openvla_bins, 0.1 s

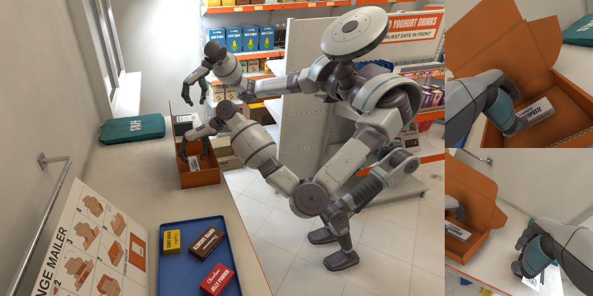R -129 -229 1342, 6 89 45, -97 15 -18, 30, tips 22 33 153, 30 83 155, 6 83 155. L -123 38 1166, -14 87 48, 96 0 27, 48, tips 22 -22 153, 30 -91 155, 5 -90 155. Base. Camera 1509, -3 -86 -52

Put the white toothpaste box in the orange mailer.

128 128 128 128 128 128 66 128 128 128 128 128 128 128 128 128 128 122 124 128 128 128 110 128 127 128 128 128 128 128 127 128 128 128 128
